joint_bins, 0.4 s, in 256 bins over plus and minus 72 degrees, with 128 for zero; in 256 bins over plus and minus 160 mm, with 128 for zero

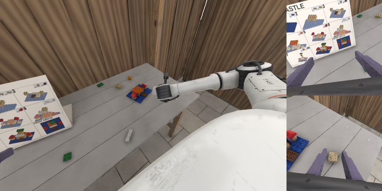R joints 64 66 -93 116 -155 88 115, 469 -442 62, 43 -56 -71, -80 -60 0, 45. L joints 1 34 20 129 -127 84 -7, 486 324 190, 72 -26 -64, -34 -94 0, 128. Torso joints 309. Base. Camera 137 -45 559, 58 -39 -72, -55 -83 0

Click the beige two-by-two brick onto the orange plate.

125 126 127 123 125 124 129 90 128 128 128 128 128 128 128 255 128 128 128 128
